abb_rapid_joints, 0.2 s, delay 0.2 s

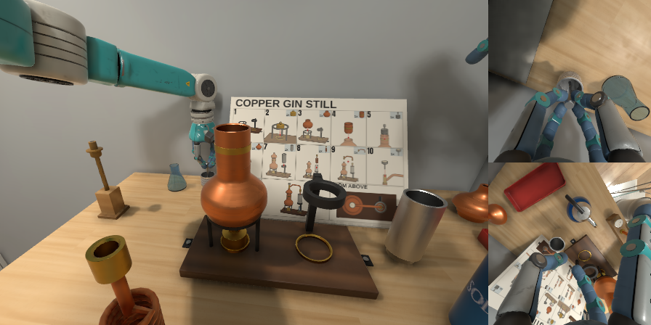R joints 95 36 -66 79 98 -101 -57, 500 -101 331, -1 0 -100, -51 86 0, 13, tips 0 -13 123, 95 0 110, 0 13 123, -96 0 109. L joints 62 52 -67 52 -94 76 -163, 569 439 74, 1 -1 -100, -99 -11 -1, 12, tips 0 12 124, 12 0 124, 0 -14 124, -13 0 124. Torso joints 458. Base. Head 32 24. Camera 155 49 325, 77 48 -41, 53 -85 0
T_ROB_R: MoveAbsJ [95.0,36.5,-65.8,78.9,97.5,-100.7,-57.2], vmax, fine, tool0;
T_ROB_R: g_MoveTo 12.5;
T_ROB_R: Set_thumb [0.0,-13.0,123.1];
T_ROB_R: Set_index [94.5,0.0,110.1];
T_ROB_R: Set_middle [0.0,12.9,123.2];
T_ROB_R: Set_ring [-96.0,0.0,108.6];
T_ROB_L: MoveAbsJ [62.4,52.5,-66.9,52.2,-94.4,75.8,-163.0], vmax, fine, tool0;
T_ROB_L: g_MoveTo 12.2;
T_ROB_L: Set_thumb [0.0,11.8,124.0];
T_ROB_L: Set_index [12.3,0.0,124.3];
T_ROB_L: Set_middle [0.0,-13.7,124.1];
T_ROB_L: Set_ring [-13.2,0.0,123.9];
Set_torso [457.8];
Set_base [0.0,0.0,0.0];
Set_head [32.0,24.1];

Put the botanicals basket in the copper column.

T_ROB_R: MoveAbsJ [95.0,36.5,-65.8,79.0,97.5,-100.7,-57.2], vmax, fine, tool0;
T_ROB_R: g_MoveTo 12.3;
T_ROB_R: Set_thumb [0.0,-13.2,123.4];
T_ROB_R: Set_index [96.5,0.0,108.2];
T_ROB_R: Set_middle [0.0,13.2,123.3];
T_ROB_R: Set_ring [-95.9,0.0,108.7];
T_ROB_L: MoveAbsJ [62.9,53.4,-66.7,53.5,-94.2,76.6,-162.4], vmax, fine, tool0;
T_ROB_L: g_MoveTo 0.0;
T_ROB_L: Set_thumb [0.0,2.8,119.0];
T_ROB_L: Set_index [0.3,0.0,117.3];
T_ROB_L: Set_middle [0.0,-0.7,117.1];
T_ROB_L: Set_ring [-0.2,0.0,116.7];
